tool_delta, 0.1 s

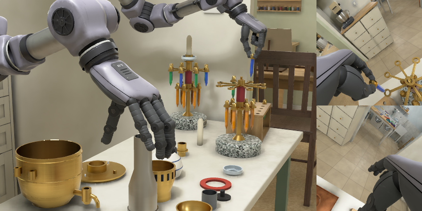R -33 235 771, 0 100 0, 88 0 -47, 96, tips 15 -12 123, 26 105 124, 5 106 125, -16 106 122, -40 102 103. L 316 188 1632, 0 100 1, -90 0 44, 0, tips 14 -37 124, 21 -58 125, 5 -45 63, -12 -42 56, -28 -40 51. Base. Camera 506, 0 22 98, 100 -1 0

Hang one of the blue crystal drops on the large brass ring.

L502500509500500500501t504487496i499514494m500500500r500500501l500500500
